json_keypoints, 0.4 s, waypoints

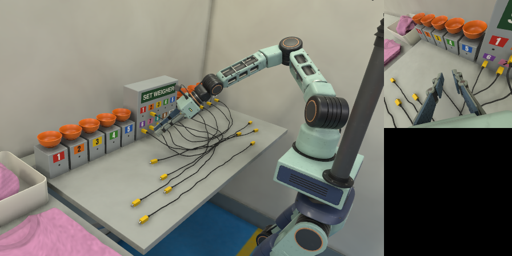R 596 159 944, 47 53 -71, 74 -67 -1, 28. Camera -142 1078 1518, 49 -76 -42, -81 -58 11
{"arm": {"points": [540.1, 95.8, 1029.2, 578.6, 175.4, 944.7, 614.1, 143.2, 944.1]}}

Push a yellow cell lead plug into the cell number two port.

{"arm": {"points": [528.7, 124.9, 963.0, 542.5, 212.7, 878.9, 585.8, 192.3, 878.4]}}
